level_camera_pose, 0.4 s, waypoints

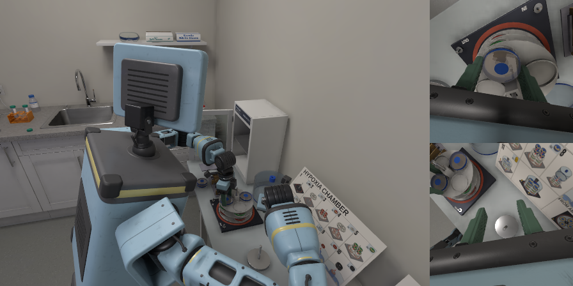R 222 616 611, 16 82 55, 95 2 -31, 50. L 72 750 818, 8 100 -4, 40 1 92, 58. Base. Camera 850, 1 49 87, 100 -2 0
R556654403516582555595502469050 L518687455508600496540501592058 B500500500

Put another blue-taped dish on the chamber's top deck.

L518688455507600496540501592070
